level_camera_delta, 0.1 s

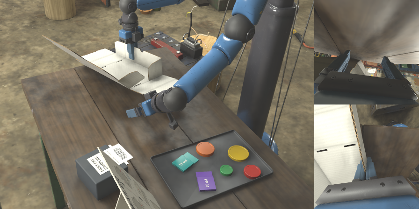R -80 857 1437, 8 99 -13, 76 2 65, 7. L -33 862 1081, -49 64 59, -77 0 -64, 94. Base. Camera 904, 2 62 79, 100 -3 0

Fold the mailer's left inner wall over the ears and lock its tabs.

R501506499504500503493 L472481523514500512500 B500500500
